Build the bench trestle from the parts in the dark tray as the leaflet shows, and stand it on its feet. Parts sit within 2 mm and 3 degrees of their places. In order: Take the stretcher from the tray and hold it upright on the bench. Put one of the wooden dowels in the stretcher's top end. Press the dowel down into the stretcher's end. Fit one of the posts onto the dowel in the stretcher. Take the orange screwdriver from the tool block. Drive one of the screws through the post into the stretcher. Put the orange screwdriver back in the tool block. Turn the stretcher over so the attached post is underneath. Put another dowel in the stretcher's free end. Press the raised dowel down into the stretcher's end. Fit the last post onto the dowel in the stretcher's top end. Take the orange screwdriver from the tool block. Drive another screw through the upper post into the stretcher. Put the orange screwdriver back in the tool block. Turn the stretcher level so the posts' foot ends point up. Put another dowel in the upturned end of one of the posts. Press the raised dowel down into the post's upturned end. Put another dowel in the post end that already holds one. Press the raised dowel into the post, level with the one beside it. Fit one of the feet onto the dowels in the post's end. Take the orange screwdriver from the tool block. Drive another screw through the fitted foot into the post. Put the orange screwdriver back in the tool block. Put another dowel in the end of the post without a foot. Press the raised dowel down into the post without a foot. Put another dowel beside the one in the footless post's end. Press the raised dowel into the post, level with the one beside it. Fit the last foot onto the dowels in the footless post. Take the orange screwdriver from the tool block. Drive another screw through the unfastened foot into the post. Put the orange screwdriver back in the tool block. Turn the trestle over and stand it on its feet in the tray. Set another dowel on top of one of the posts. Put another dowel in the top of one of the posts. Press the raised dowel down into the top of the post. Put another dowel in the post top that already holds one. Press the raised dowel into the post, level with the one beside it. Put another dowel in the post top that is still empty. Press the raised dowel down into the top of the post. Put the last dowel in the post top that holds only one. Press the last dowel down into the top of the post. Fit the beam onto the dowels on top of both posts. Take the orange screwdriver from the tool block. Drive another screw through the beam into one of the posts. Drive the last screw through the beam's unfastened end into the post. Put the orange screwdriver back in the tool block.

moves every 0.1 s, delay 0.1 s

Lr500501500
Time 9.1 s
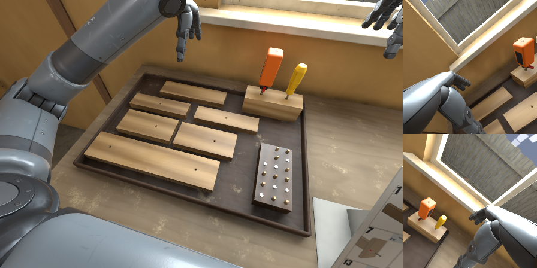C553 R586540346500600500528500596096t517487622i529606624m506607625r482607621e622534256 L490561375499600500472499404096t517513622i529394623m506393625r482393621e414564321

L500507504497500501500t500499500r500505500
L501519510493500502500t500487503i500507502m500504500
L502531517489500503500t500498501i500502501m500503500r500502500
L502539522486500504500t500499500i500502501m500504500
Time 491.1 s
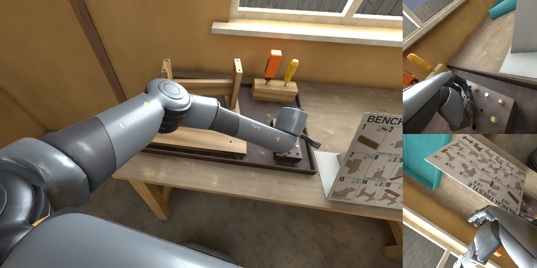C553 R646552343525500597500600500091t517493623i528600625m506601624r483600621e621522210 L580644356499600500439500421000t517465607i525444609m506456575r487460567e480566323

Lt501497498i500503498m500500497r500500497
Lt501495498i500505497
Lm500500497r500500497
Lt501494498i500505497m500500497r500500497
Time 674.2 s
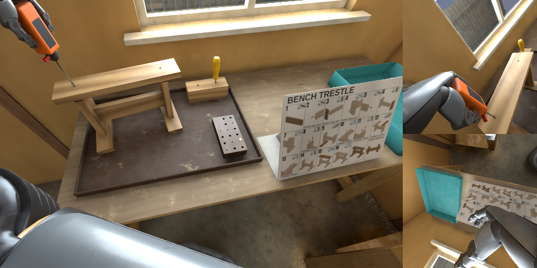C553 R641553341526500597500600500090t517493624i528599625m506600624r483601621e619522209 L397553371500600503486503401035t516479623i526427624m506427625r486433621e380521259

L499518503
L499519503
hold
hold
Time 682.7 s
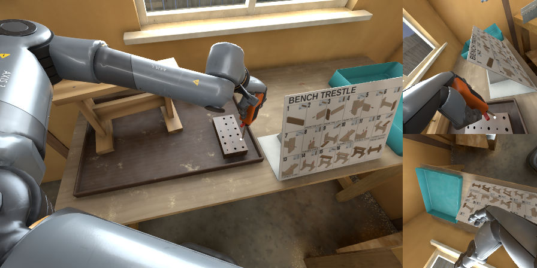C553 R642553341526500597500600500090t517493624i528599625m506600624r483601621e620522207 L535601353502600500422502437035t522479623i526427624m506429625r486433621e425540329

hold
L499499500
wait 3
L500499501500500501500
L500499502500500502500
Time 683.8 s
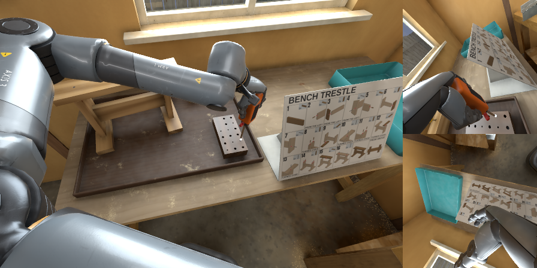C553 R641553341526500597500600500090t517493624i528599625m506600624r483601621e620522207 L534602354500600500422500437035t522479623i526427624m506429625r486433621e425540329

L500503499
L500504500
L500504500
L500505499
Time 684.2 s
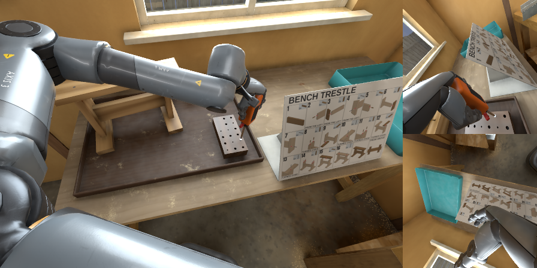C553 R641553341526500597500600500090t517493624i528599625m506600624r483601621e620522208 L534603354500600500422500438035t522479623i526427624m506429625r486433621e426541329

L499506499
L499506500
hold
hold
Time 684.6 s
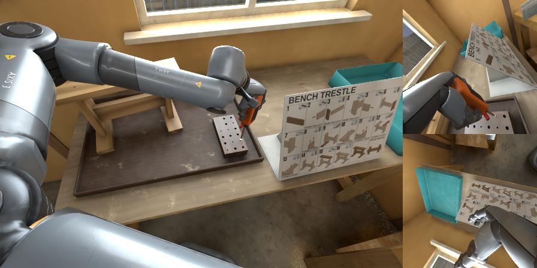C553 R641553341526500597500600500090t517493624i528599625m506600624r483601621e620522208 L535603354500600501422501438035t522479623i526427624m506429625r486433621e426542330

L499503500
L499502500
L499499500
L499495499
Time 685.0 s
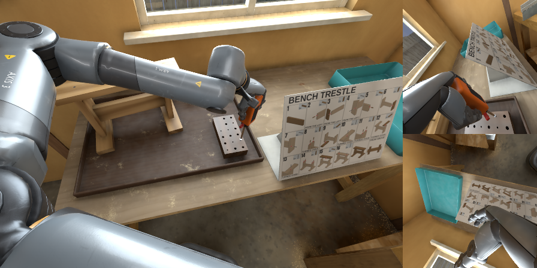C553 R641553341526500597500600500090t517493624i528599625m506600624r483601621e620522208 L535603354500600501422501438035t522479623i526427624m506429625r486433621e426541330

L500489500
L500483500e499488499
L500479499
L500477499
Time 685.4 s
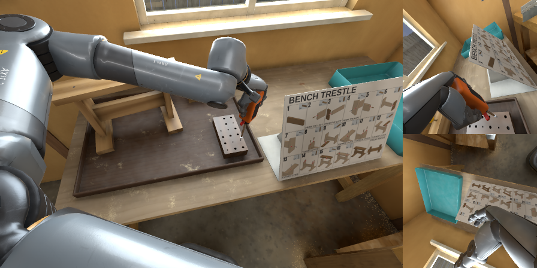C553 R641553341526500597500600500090t517493624i528599625m506600624r483601621e620521207 L534599354500600500422500437035t522479623i526427624m506429625r486433621e425539329

L500476499
L499479499
L500485500
L500492500
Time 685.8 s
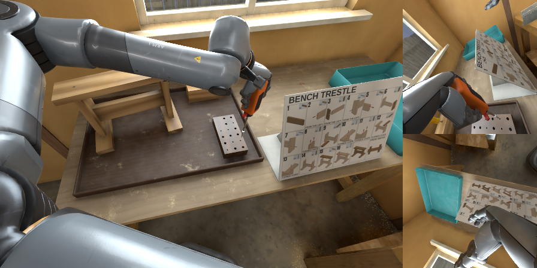C553 R641553341526500597500600500090t517493624i528599625m506600624r483601621e620522207 L534590354500600500422500437035t522479623i526427624m506429625r486433621e425534328

hold
hold
hold
L489488505500499500500
L478475512500497500500
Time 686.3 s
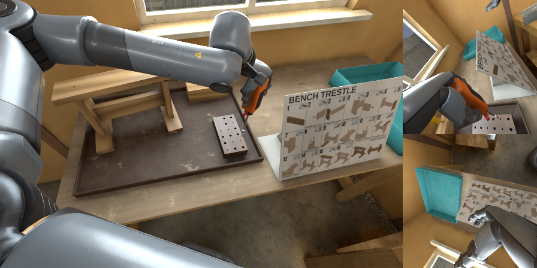C553 R641553341526500597500600500090t517493624i528599625m506600624r483601621e620522207 L534589354500600500422500437035t522479623i526427624m506429625r486433621e425533328

L469465517500496499500e477481486
L463461519500496500500e475480483
L461457521500495500500e475481481
L463458521500495500500e477484481
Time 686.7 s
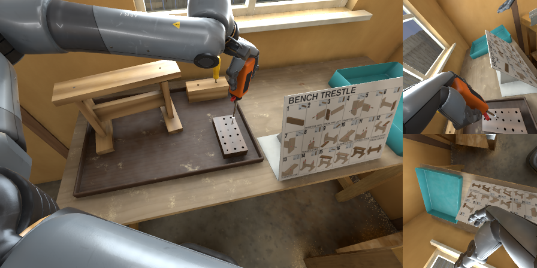C553 R641553341526500597500600500090t517493624i528599625m506600624r483601621e620522207 L522576361500600500425500434035t522479623i526427624m506429625r486433621e415527323

L464457521500495500500e481485482
L464457520500495500500
L463456520500495501500
L463457520499495501500
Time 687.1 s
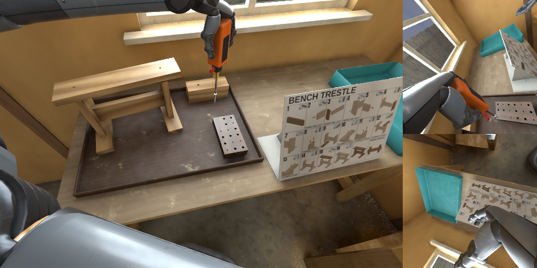C553 R641553341526500597500600500090t517493624i528599625m506600624r483601621e620522207 L508561369501600500430501429035t522479623i526427624m506429625r486433621e407521315

L462458521500495500500
L460463523500495500500
L456473525500495500500
L452483527500495500500e491498490
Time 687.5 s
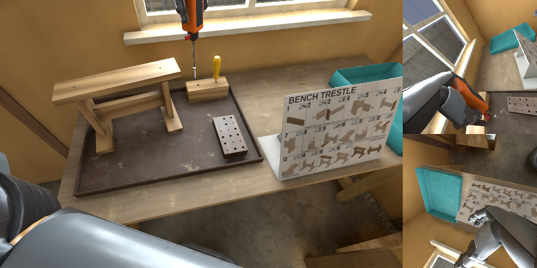C553 R641553341526500597500600500090t517493624i528599625m506600624r483601621e620522207 L490541379500600500436500423035t522479623i526427624m506429625r486433621e403518310

L449498528500495501500e490501490
L451506527500495500500e491503492
L463510521500496500500
L476506514
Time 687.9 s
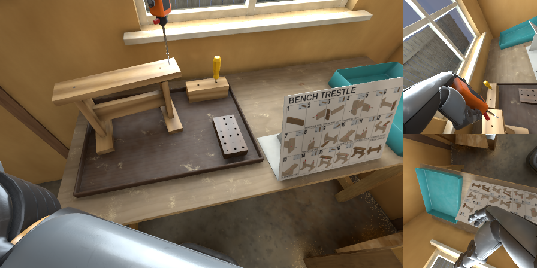C553 R641553341526500597500600500090t517493624i528599625m506600624r483601621e620522207 L469539391500600500442500419035t522479623i526427624m506429625r486433621e399518306

L488503507500498501500
L496499502
hold
L500499499
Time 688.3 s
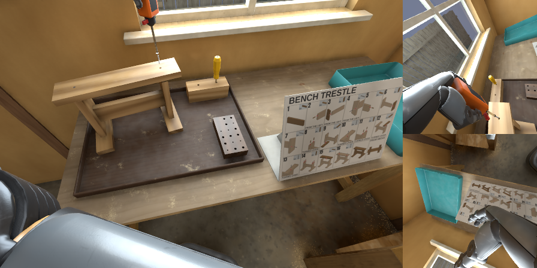C553 R642553341526500597500600500090t517493624i528599625m506600624r483601621e620522207 L462541395500600500444500417035t522479623i526427624m506429625r486433621e398519305

hold
hold
hold
hold
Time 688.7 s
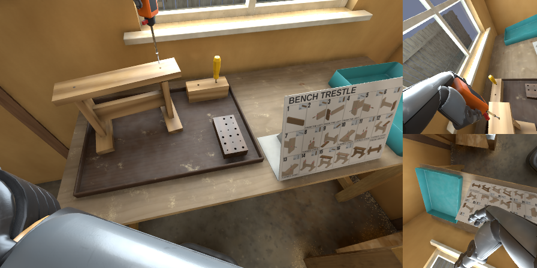C553 R641553341526500597500600500090t517493624i528599625m506600624r483601621e620522207 L461541395500600500444500417035t522479623i526427624m506429625r486433621e398519305

hold
hold
L500498499
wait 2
L500500499501503499500
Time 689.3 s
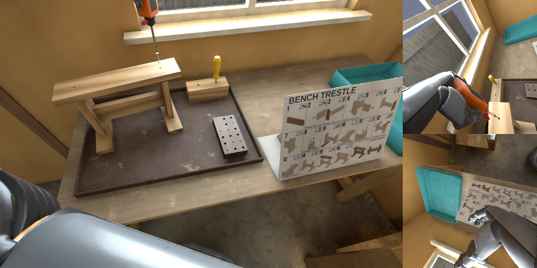C553 R641553341526500597500600500090t517493624i528599625m506600624r483601621e620522207 L462541395500600500444500417035t522479623i526427624m506429625r486433621e398519305

L500501499501505499500
L499502499500506500500
L499502499500506500500t503457482
L499502499501506500500
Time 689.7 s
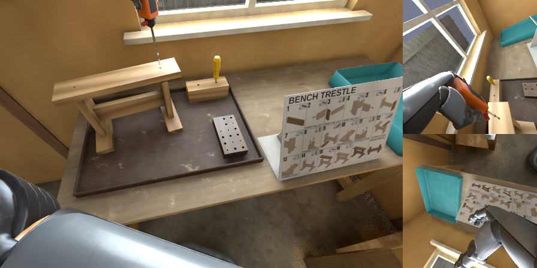C553 R641553341526500597500600500090t517493624i528599625m506600624r483601621e620522207 L461542395500600500438500421035t522479623i526427624m506429625r486433621e398519305

L499501499501505499500
L500501499500503499500
L500501499
L500503499
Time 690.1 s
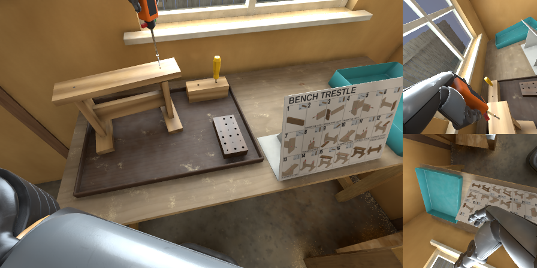C553 R641553341526500597500600500090t517493624i528599625m506600624r483601621e620522207 L461544395501600501434502425035t522479623i526427624m506429625r486433621e397520305

L500504500
L500504500
L500505499
L500506499
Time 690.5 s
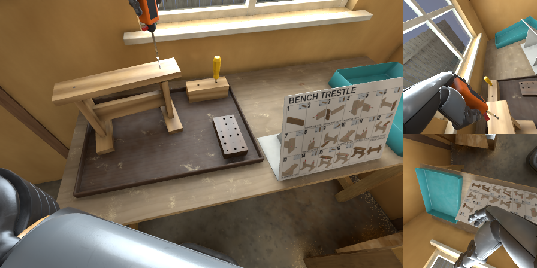C553 R641553341526500597500600500090t517493624i528599625m506600624r483601621e620522207 L461546395501600501434502425035t522479623i526427624m506429625r486433621e397520305

L500507499
L500510500
L500512500
L500510499
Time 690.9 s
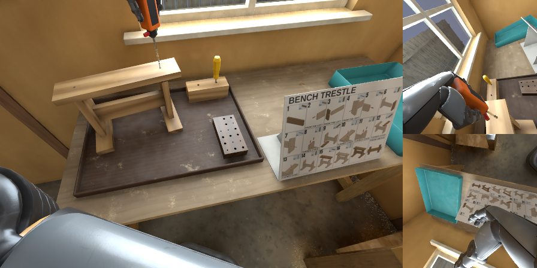C553 R641553341526500597500600500090t517493624i528599625m506600624r483601621e620522207 L461550395501600501434501425035t522479623i526427624m506429625r486433621e396521304

L500506499
hold
hold
hold
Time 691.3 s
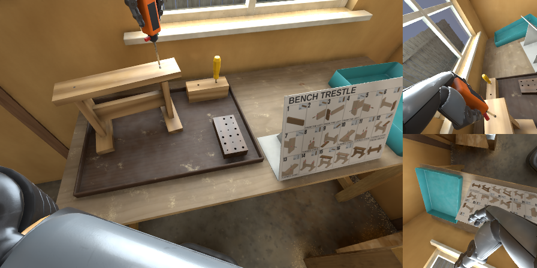C553 R641553341526500597500600500090t517493624i528599625m506600624r483601621e620522207 L461553395501600501434502425035t522479623i526427624m506429625r486433621e396522304

hold
L500502500
L500504500
L500507500
L500510500
